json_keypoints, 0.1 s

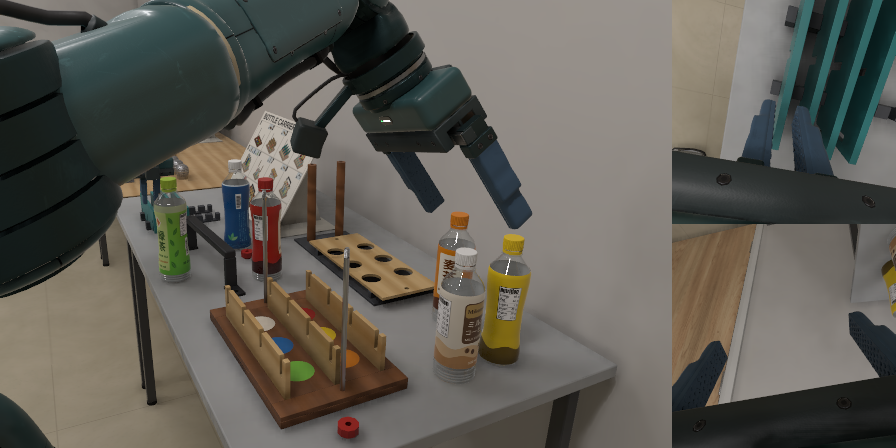R 503 -392 1117, 54 -19 -82, 5 98 -19, 110. L 399 694 830, -1 26 -97, 100 1 -1, 17. Base. Camera 178 -758 1262, 44 83 -33, 89 -46 2
{"right": {"points": [437.4, -368.8, 1214.9, 499.1, -455.3, 1129.2, 506.2, -327.9, 1104.3]}, "left": {"points": [399.6, 663.5, 946.4, 417.1, 694.4, 830.3, 380.0, 694.0, 830.5]}, "base": [0.0, 0.0, 0.000]}

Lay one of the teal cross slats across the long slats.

{"right": {"points": [437.4, -368.8, 1214.9, 499.1, -455.3, 1129.3, 506.2, -327.9, 1104.3]}, "left": {"points": [400.8, 663.7, 933.4, 418.5, 694.5, 817.3, 381.4, 694.4, 817.5]}, "base": [0.2, 0.1, 0.000]}
